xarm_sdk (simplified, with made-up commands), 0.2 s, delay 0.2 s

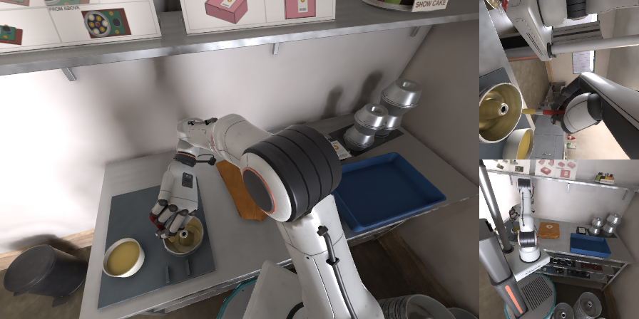R 107 487 1078, -67 34 -66, -59 -79 19, 7, tips 21 51 177, 33 79 178, 9 80 179, -14 61 79, -32 60 72. Base. Head 26 50. Camera 10 193 1645, 58 28 -77, 44 -90 0
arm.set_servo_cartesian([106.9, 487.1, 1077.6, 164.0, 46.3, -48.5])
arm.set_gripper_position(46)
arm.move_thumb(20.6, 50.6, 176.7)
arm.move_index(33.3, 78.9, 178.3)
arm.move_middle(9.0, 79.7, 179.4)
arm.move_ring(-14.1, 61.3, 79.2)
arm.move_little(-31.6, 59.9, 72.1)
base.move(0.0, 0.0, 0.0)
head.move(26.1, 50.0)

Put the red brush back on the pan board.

arm.set_servo_cartesian([37.8, 465.6, 1058.6, 156.6, 25.0, -46.4])
arm.set_gripper_position(0)
arm.move_thumb(26.7, 78.6, 165.6)
arm.move_index(29.3, 60.8, 170.3)
arm.move_middle(8.4, 68.7, 173.4)
arm.move_ring(-14.2, 61.4, 78.9)
arm.move_little(-31.1, 60.0, 72.2)
